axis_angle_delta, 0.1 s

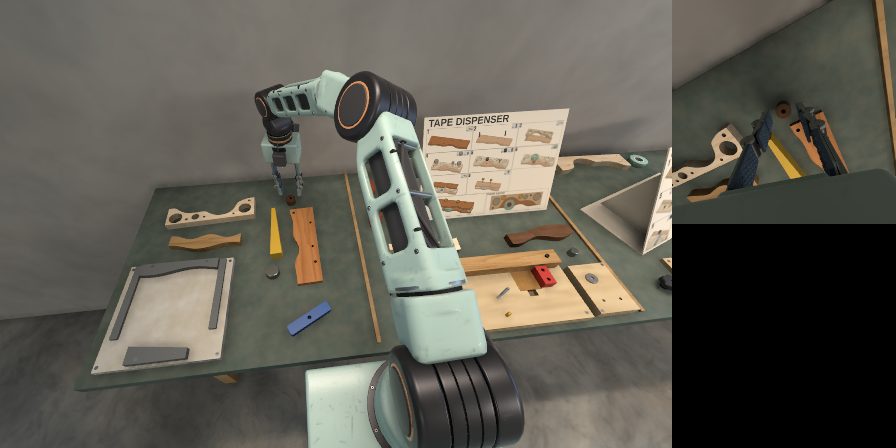R 645 199 62, 0 -1 -100, -18 -98 1, 44. Base. Camera -5 126 680, 62 -7 -78, -11 -99 0

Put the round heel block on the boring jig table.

position: -0.3 0.2 -1.4; rotation: 0.64 -0.62 -0.46 0.1; gripper: 4.4
base: 0.0 0.0 0.0
